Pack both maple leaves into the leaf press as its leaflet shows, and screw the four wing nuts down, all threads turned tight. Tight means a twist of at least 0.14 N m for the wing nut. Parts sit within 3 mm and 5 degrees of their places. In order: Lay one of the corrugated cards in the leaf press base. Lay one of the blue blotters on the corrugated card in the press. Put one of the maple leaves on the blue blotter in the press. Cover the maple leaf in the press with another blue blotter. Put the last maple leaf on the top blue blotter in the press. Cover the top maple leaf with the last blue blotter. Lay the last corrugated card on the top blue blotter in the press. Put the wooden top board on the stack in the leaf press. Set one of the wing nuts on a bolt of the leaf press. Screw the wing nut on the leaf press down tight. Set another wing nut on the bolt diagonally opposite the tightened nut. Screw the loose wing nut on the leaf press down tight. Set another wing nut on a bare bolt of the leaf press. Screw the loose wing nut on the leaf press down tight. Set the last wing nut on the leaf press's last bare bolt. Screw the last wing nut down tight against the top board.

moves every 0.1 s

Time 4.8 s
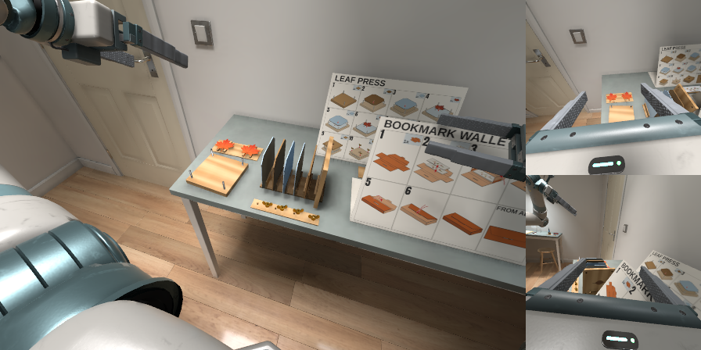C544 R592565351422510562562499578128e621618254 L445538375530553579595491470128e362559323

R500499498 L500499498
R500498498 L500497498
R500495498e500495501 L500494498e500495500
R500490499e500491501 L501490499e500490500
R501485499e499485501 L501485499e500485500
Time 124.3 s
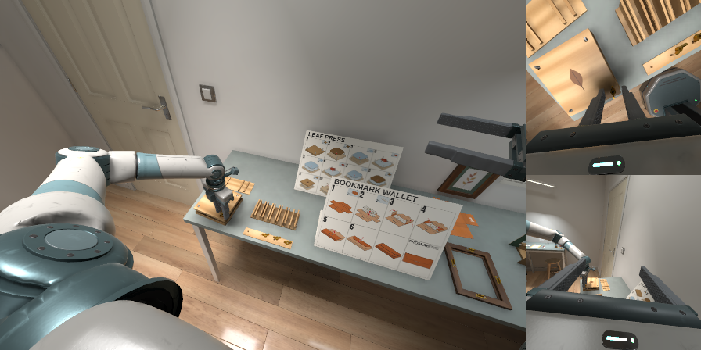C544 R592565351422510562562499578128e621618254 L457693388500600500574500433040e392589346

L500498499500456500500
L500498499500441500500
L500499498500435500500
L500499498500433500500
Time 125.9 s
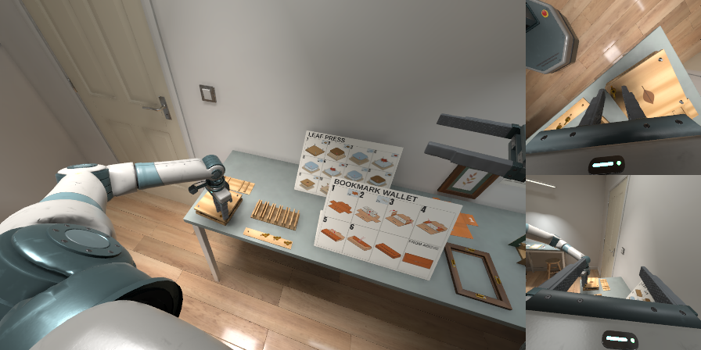C544 R592565351422510562562499578128e621618253 L457693388500600500429500570040e391599341

L501499499500434500500
L500499498500434500500
L500499499500433500500e503509497
L500499499500433500500
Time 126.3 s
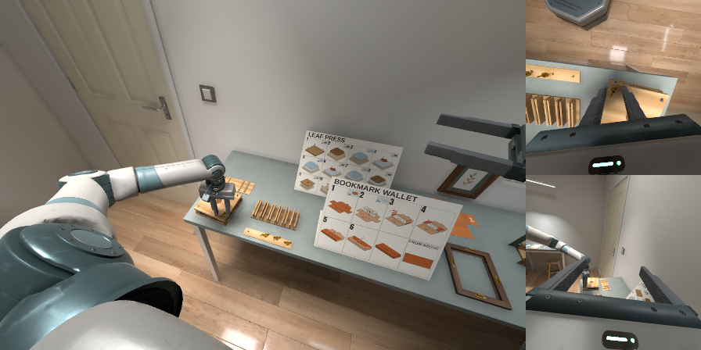C544 R592565351422510562562499578128e621618254 L457693388500600500400500506040e391602339

L500498499500433500500
L500498498500434500500
L500498499500434500500
L500499498500433501500
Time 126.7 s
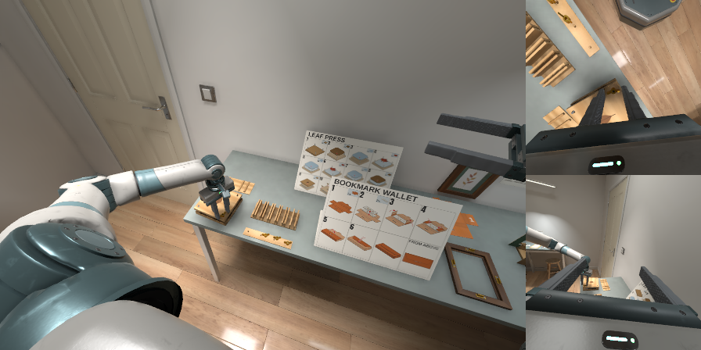C544 R592565351422510562562499578128e621618254 L457693388500600500435500424040e391606336

L501499499500433501500
L501499499500433500500
L500499499500437500500
L500499498501456500500e504510496
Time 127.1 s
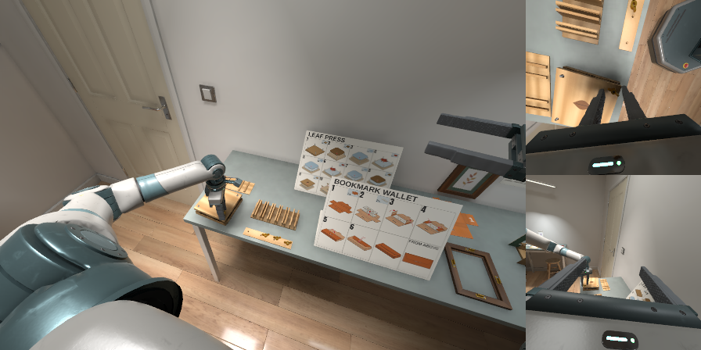C544 R592565351422510562562499578128e621618254 L457693388501600500511499401040e393612333

hold
hold
L500498499500499500460
hold
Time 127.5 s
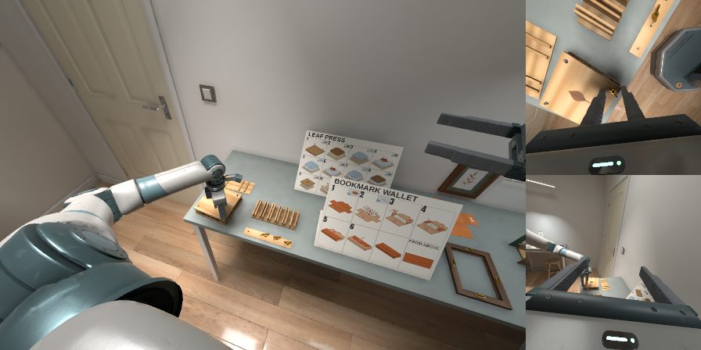C544 R592565351422510562562499578128e621618254 L457692388500600500530500405023e393612333

L500499499
hold
L501499499500504500500
L501499499500523500500
